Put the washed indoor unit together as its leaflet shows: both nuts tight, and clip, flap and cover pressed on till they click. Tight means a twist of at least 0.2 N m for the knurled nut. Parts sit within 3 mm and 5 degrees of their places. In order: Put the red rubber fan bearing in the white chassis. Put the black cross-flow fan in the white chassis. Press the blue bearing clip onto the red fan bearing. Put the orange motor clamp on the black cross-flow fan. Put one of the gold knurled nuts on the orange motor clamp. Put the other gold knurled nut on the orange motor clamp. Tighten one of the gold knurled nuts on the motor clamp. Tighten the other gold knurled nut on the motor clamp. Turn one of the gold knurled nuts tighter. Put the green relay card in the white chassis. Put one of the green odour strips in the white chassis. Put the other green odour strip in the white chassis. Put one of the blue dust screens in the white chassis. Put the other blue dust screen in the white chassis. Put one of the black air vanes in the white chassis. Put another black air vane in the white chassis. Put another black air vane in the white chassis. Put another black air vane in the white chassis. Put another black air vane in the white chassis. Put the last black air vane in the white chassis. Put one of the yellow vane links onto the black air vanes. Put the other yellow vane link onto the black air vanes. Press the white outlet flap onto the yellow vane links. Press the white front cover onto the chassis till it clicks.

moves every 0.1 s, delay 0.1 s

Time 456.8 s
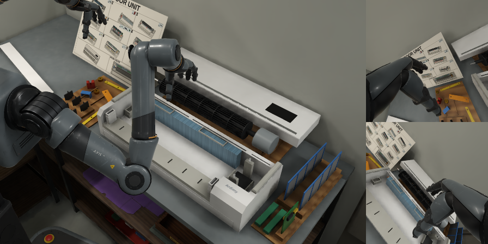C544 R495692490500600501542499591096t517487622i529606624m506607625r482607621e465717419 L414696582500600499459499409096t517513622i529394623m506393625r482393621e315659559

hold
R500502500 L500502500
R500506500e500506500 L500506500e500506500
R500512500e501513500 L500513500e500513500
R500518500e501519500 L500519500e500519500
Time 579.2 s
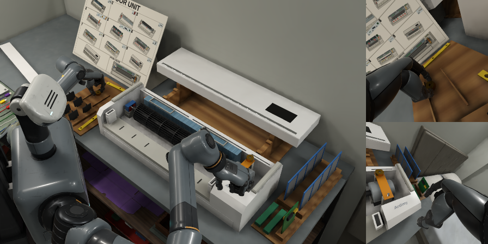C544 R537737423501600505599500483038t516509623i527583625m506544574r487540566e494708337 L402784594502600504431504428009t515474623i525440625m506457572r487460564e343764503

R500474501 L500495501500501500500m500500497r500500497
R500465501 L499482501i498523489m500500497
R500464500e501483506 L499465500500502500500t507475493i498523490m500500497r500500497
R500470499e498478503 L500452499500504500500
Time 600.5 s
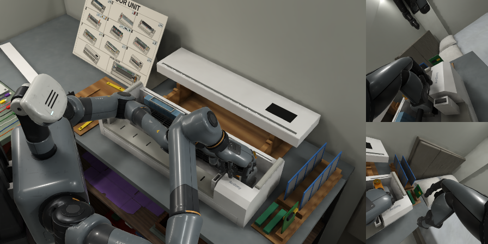C544 R538717424501600505599500483038t516509623i527583625m506544574r487540566e495697340 L538751449533594489413535533000t523456581i524451624m506456575r487460567e442745525

L532491504i500503499
L524497503
L510499501i500501500
hold
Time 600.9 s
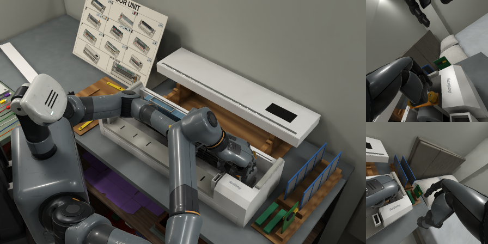C544 R538717424501600505599500483038t516509623i527583625m506544574r487540566e494697340 L548748450533594489412534534000t523456581i523454623m506456575r487460567e448740522

Li500499501
hold
L500501500
hold
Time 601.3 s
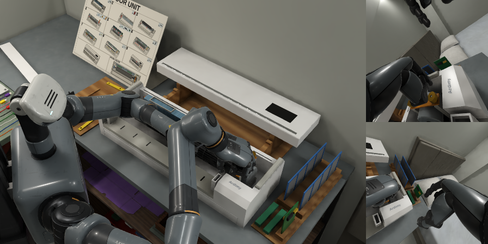C544 R537717424501600505599500483038t516509623i527583625m506544574r487540566e494697340 L548748450533594489412535534000t523456581i523453624m506456575r487460567e448740522

hold
hold
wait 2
R505510502501497500500t500505500i499494500 L505500507500499500500e500496503
R510520505502495500500t501511500i499489500 L509500513500497500500
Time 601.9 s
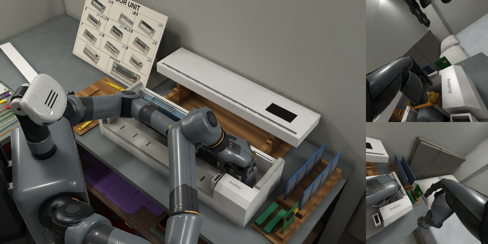C544 R538717424501600505599500484038t516509623i527583625m506544574r487540566e494697340 L548748450533594489412535533000t523457581i523453624m506456575r487460567e448741522

R513525506503494500500i499488500 L507500510
R513526506504493500500t500509500i499488500 L503499503
R513526506504493500500t500508500i499488500
R513526506504493499500t500508500i500495500
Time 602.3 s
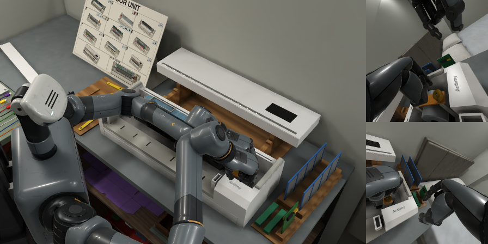C544 R543728427500600510600501494019t517520623i525568625m506544574r487540566e494702338 L551748454533594490412535531000t523457581i523453624m506456575r487460567e448739523

R513527507504493499500t500509500i500495500
R513527507503493500500t500503499i499494498
R513526506503493500500t501515495i498480493m500500498r500500498e499510497
R512526505504494500500t500502500i500499500m500500501r500500501e498509496
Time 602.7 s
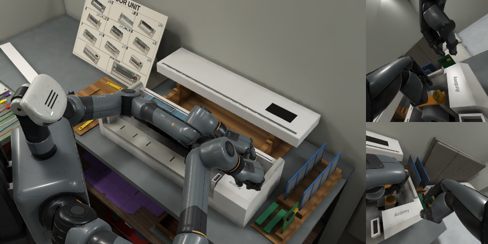C544 R549740430498599514600501505007t517529623i525560624m506544574r487540566e494708337 L551748454533594490412535531000t523457581i523453624m506456575r487460567e448739523

R508522504503496499500m500500501r500500501
R504517502t500498501i501504502m500500501r500500501
R502513501t502515495i499485494m500500497r500500498 Lt501499500
R500513500t500500501i500503501m500499500r500501500
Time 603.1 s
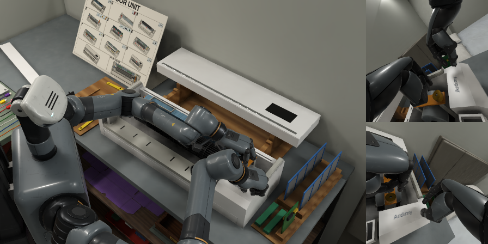C544 R552749431498599517600500510002t517533623i524557624m506544575r487540567e494712336 L551748454533594490412535531000t523457581i523453624m506456575r487460567e448740523

R500510500m500500501r500500501
R499508500i501510503r500500501
R500506500 L500500501
R500506500
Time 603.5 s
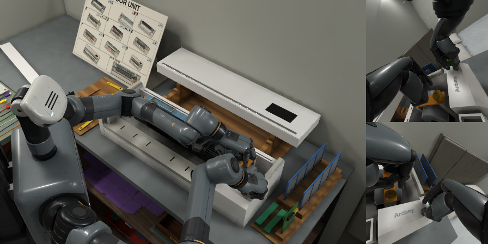C544 R552753431499598517600500510003t517533623i525561625m506544575r487540567e494714336 L551748454533594490412535531000t524456581i523453624m506456575r487460567e448740523

R500507500t500498500
R500507500500500501500t500497500 L501501500
hold
Rt500496501
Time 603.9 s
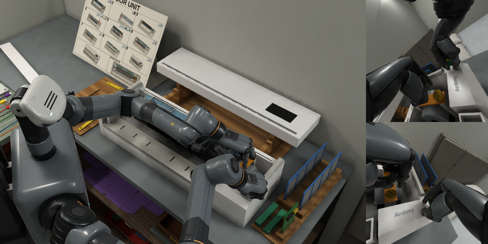C544 R552753431498598518600500510003t517533623i525561625m506544575r487540567e494714336 L550748454534594490412535531000t524456581i523453624m506456575r487460567e448740523

hold
hold
Rt500496501
hold
Rt499495502 L502501500
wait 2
Rt500494501
hold
L501501500
L502507500
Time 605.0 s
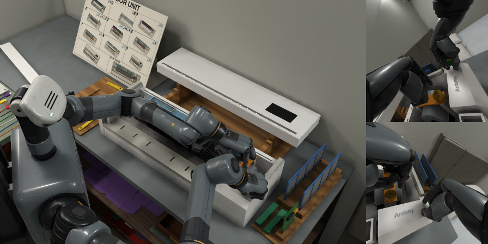C544 R552753431498598518600500510003t517533623i525561625m506544575r487540567e494714336 L551748454534594490412535531000t524456581i523453624m506456575r487460567e448740523

Rt499494502 L502514500
Rt499493502 L501516501
L499513501
L497508501
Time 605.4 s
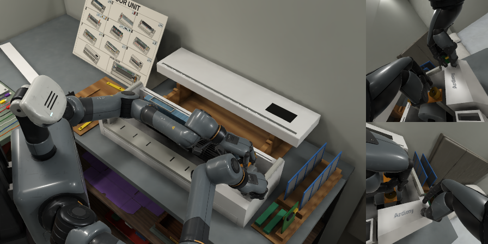C544 R553753431498598518600500510003t517533624i525561625m506544575r487540567e494714336 L551753454533594490412535531000t524456581i523453624m506456575r487460567e448742523

L495503500
L491501495
Rt499492501 L487501491
L483501495
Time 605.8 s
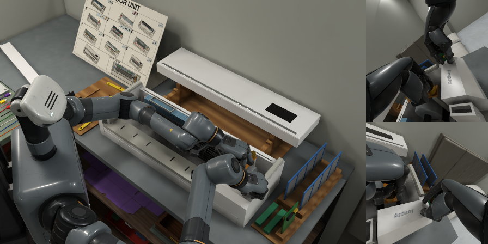C544 R553752431498598518600500510004t517532624i525561625m506544575r487540567e494714336 L548754453534594490412535531000t524456581i524451624m506456575r487460567e446744523

Rt499492501 L483500504
L488500514i500503499e486498513
L496501521
L507501525i500503499
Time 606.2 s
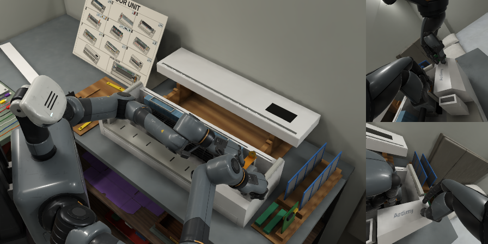C544 R553753431498598518600500510004t518532623i525561625m506544575r487540567e494714336 L541754453534594489412535532000t524456581i524451624m506456575r487460567e442745526

L517501524
L521501510
L521501497i500496501
L514500486
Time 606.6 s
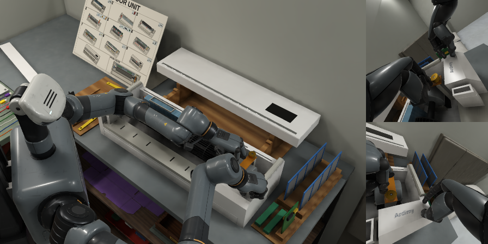C544 R553752432499598517600500510006t515530624i525561625m506544575r487540567e494714336 L546755461533594490412535531000t524456581i523455623m506456575r487460567e441743528

R499507499 L505500480i500499500
Rt501496501 L495500479i500499501
L487501481
Rt501497501 L482501492i500502499
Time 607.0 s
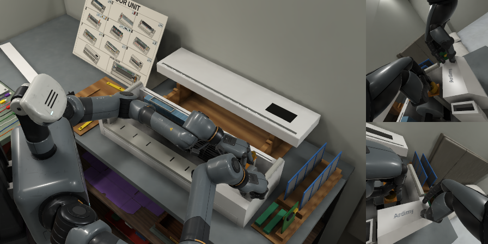C544 R553752431498598517600500510007t516529624i525561625m506544575r487540567e494714336 L549754454533594490412535531000t524456581i524450625m506456575r487460567e446743523

L482500505
R499507502t500497501 L488501515i500502499
L497501521i500503499
Rt500497501 L508501524
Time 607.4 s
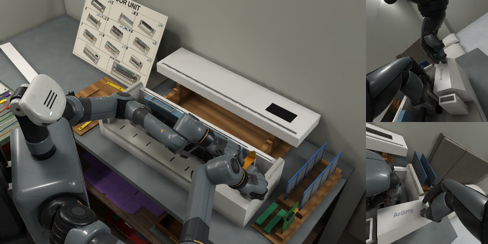C544 R552753431498598518600500510005t517531624i525561625m506544575r487540567e493714336 L541754453534594489412535532000t524456581i524450624m506456575r487460567e442745526

Rt498496501 L517501524i500501500
L520501511i500499501e507492499
Rt500496501 L521501497i500498501e512494493
L514501486i500499500e513498488
